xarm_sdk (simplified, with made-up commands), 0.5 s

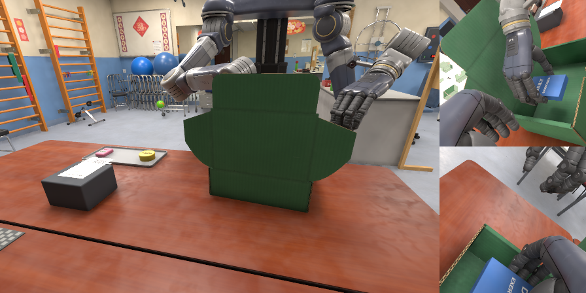R 483 55 812, 0 0 -100, 8 100 0, 54, tips 15 9 125, 21 77 125, 4 78 125, -12 77 122, -27 74 109. L 439 207 892, 12 -14 -98, -64 75 -18, 42, tips 15 -18 125, 21 -75 125, 3 -75 125, -13 -76 122, -28 -78 110. Base. Camera 1011 24 1052, -90 -22 -38, -24 97 -2
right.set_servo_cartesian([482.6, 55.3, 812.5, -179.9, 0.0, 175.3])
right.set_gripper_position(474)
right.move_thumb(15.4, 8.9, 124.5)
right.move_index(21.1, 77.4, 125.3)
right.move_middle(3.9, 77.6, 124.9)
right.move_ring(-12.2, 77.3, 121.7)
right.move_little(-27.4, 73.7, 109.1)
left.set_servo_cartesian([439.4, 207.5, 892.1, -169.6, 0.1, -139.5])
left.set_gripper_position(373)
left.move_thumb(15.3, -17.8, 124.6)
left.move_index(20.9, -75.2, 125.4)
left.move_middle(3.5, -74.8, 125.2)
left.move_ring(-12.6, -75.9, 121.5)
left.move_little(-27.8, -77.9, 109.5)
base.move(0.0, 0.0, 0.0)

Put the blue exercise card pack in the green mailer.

right.set_servo_cartesian([482.1, 55.4, 741.5, -179.9, -0.1, 175.3])
right.set_gripper_position(343)
right.move_thumb(15.4, 20.5, 123.7)
right.move_index(21.0, 70.6, 124.6)
right.move_middle(4.0, 73.7, 124.2)
right.move_ring(-12.7, 74.6, 121.0)
right.move_little(-27.4, 73.6, 109.1)
left.set_servo_cartesian([439.5, 207.4, 892.1, -169.7, 0.1, -139.5])
left.set_gripper_position(376)
left.move_thumb(14.8, -17.5, 123.8)
left.move_index(20.5, -75.4, 125.4)
left.move_middle(3.5, -74.7, 125.3)
left.move_ring(-12.6, -76.0, 121.2)
left.move_little(-27.8, -78.1, 109.5)
base.move(0.0, -0.1, 0.0)
